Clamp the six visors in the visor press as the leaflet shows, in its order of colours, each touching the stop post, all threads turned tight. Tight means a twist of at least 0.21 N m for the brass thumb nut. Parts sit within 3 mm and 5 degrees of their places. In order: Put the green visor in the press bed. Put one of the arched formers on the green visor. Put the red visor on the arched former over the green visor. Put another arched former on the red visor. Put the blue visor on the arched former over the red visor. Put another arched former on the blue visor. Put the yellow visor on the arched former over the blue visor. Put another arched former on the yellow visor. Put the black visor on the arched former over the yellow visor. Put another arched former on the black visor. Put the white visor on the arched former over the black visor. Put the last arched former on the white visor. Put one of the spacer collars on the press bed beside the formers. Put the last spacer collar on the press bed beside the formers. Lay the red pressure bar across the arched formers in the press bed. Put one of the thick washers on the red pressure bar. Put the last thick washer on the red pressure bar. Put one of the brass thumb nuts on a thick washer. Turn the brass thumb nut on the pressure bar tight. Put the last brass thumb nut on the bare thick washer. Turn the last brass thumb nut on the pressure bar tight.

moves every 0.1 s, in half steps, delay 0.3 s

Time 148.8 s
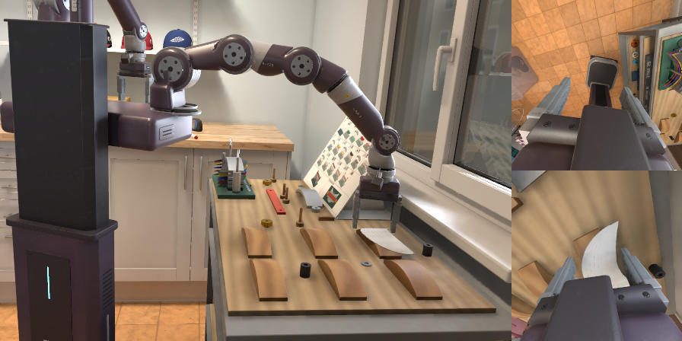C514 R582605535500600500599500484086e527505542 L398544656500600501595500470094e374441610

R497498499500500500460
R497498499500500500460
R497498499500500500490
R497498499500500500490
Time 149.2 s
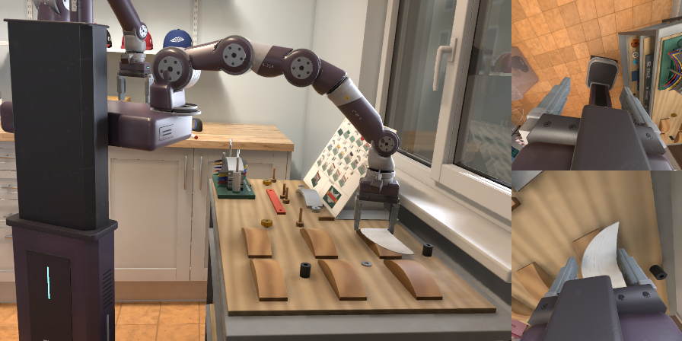C514 R582605535500600500599500484066e527505542 L398544656500600501595500470094e374441610

R497498499500500500490
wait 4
R497476499500502500500
R492454506500506500500
R470446528500528500500
R443450551500550500500
R427456567501564502500
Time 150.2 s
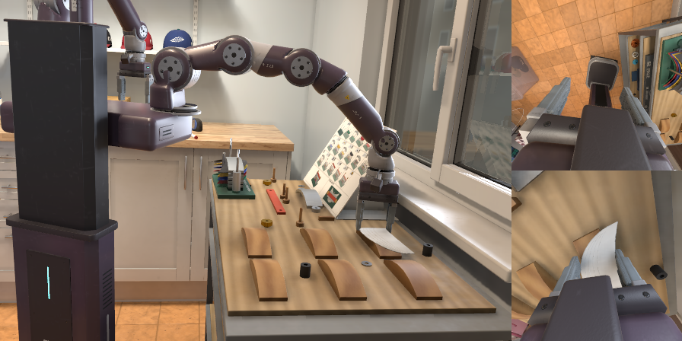C514 R582604535500600500599500483065e527504543 L398544656500600501595500470094e374441610

R420462574501570502500
R420466574501574502500
R420464574501574502500
R419460573502572503500
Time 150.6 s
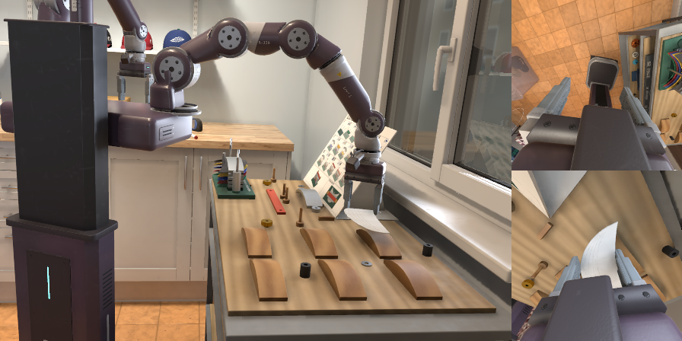C514 R572594544501600500588499453065e522487548 L398544656500600501596500470094e374441610

R420458571502572503500
R422458573501572502500
R420460574501572502500
R422460573501572502500
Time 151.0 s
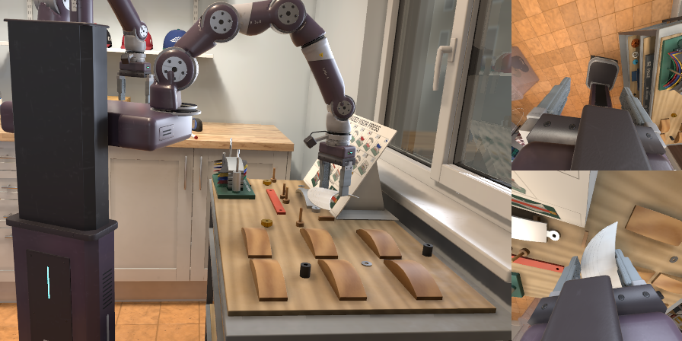C514 R556587560501600499552499414065e514472558 L398544656500600501595500470094e374441610

R420458571501574502500
R422458573501574502500
R422460573504572502500
R420460571504572502500
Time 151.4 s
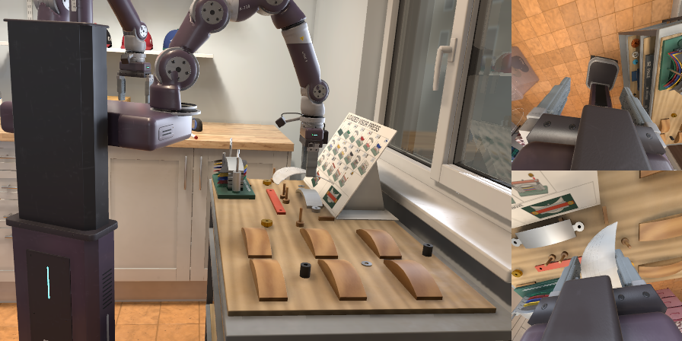C514 R540578576501600499501499400065e504462567 L398544656500600501596500470094e374441610

R420462571501572502500
R422472573501572502500
R420486574501574502500
R420494574501574502500
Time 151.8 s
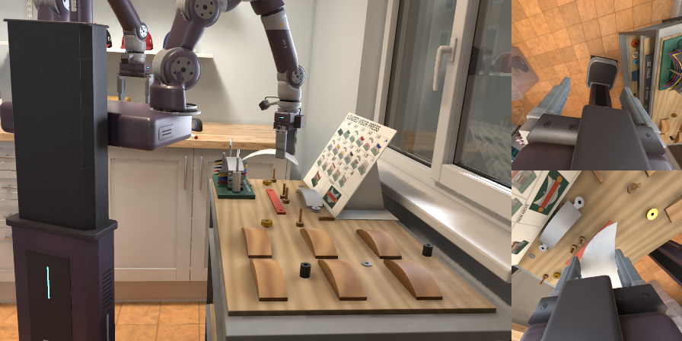C514 R524570592501600500449500414065e491453575 L398544656500600501596500470094e374441610

R421496576503574501500
R420496574504574502500
R423496572504572502500
R435496561501562502500
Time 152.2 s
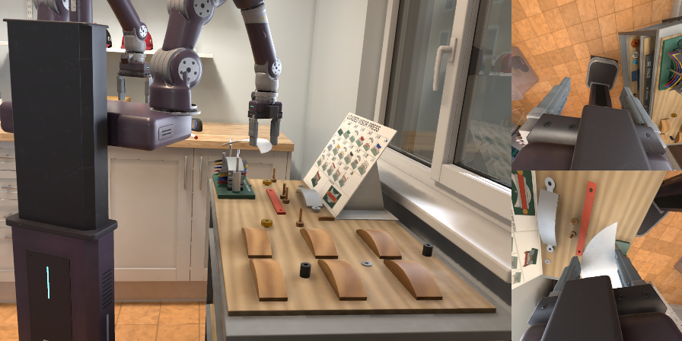C514 R507567608501600499412500452065e480450583 L398544656500600501595500470094e374441610

R450498547501546502500
R471498525501526502500
R488498508
hold
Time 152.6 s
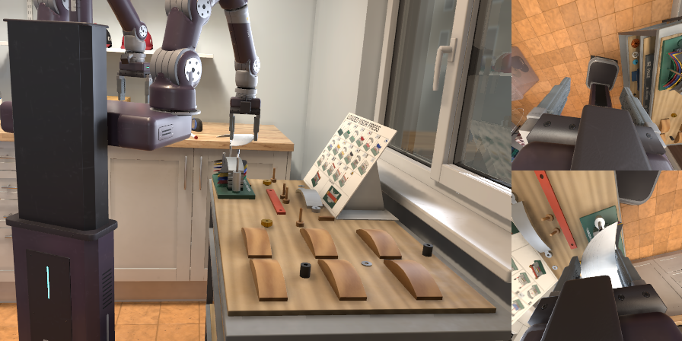C514 R492566623500600499400500501065e472450591 L398544656500600501595500470094e374441610

hold
hold
hold
hold
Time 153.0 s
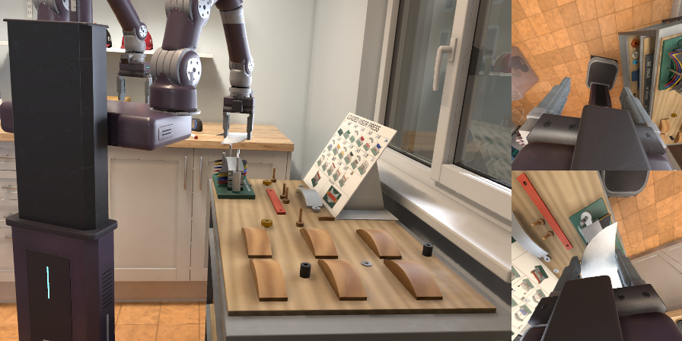C514 R488566626500600500401500512065e470451592 L398544656500600501595500470094e374441610

hold
R501498497
hold
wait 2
R499524498
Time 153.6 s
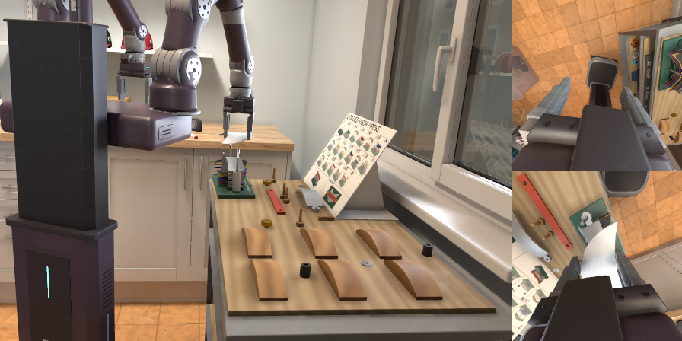C514 R489566626500600500401500512065e470451592 L398544656500600501595500470094e374441610

R499550498
R499562498502502499500
R499560498
R498552497
R498538497
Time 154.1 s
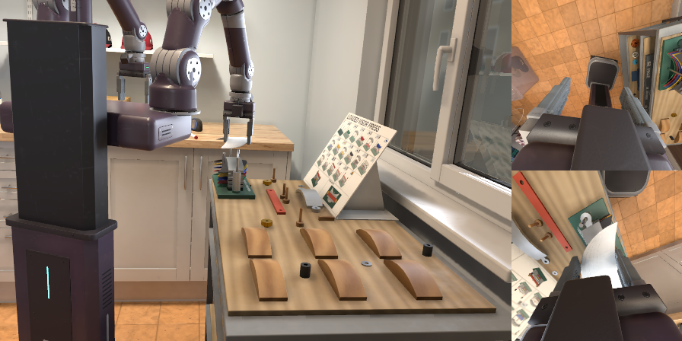C514 R489570626499600499401500512065e472454595 L398544656500600501595500470094e374441610

R498518497
hold
R499498498
hold
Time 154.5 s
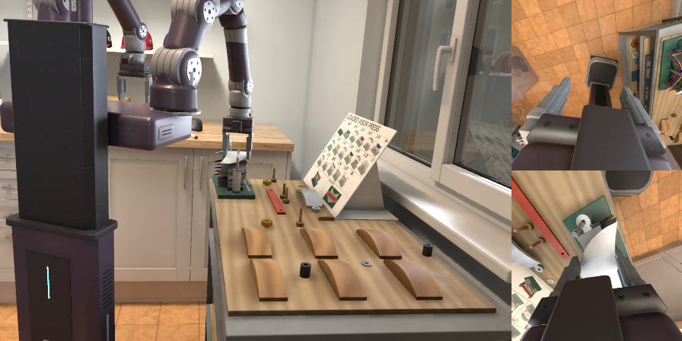C514 R489583626500600500401500513065e475462601 L398544657500600501595500470094e374441610

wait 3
R493506497
R489512498501500497500
R489512498
R493508497
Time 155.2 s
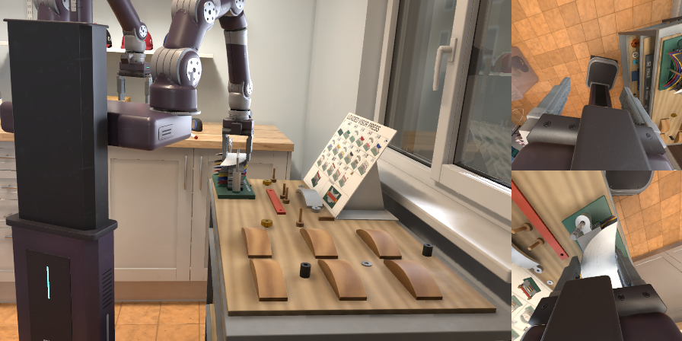C514 R489584626500600500401500513065e475462601 L398544656500600501595500470094e374441610

hold
hold
hold
hold
